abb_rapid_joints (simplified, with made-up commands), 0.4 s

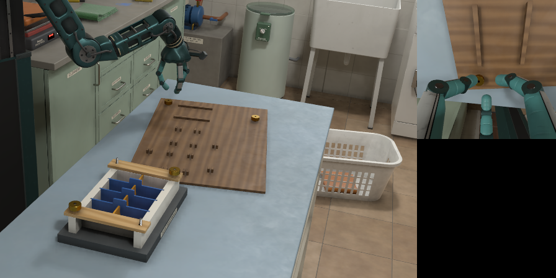R joints -66 22 91 15 -76 157, 251 450 85, 1 0 -100, 0 -100 0, 35, tips 0 -26 152, 23 13 153, -22 13 153. Torso joints 776. Base. Camera 1448 -982 800, -53 73 -44, 79 61 8
MoveAbsJ [-65.9,22.1,90.6,15.2,-75.7,157.3], v10, fine, tool0;
g_MoveTo 35.0;
Set_thumb [0.0,-25.9,152.2];
Set_index [22.5,13.0,152.9];
Set_middle [-22.1,12.7,152.7];
Set_torso [776.2];
Set_base [0.0,0.0,0.0];

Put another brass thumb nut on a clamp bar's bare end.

MoveAbsJ [-69.1,20.7,87.8,16.3,-71.5,155.9], v100, fine, tool0;
g_MoveTo 34.8;
Set_thumb [0.0,-25.2,152.4];
Set_index [22.7,13.1,153.1];
Set_middle [-22.1,13.3,151.9];
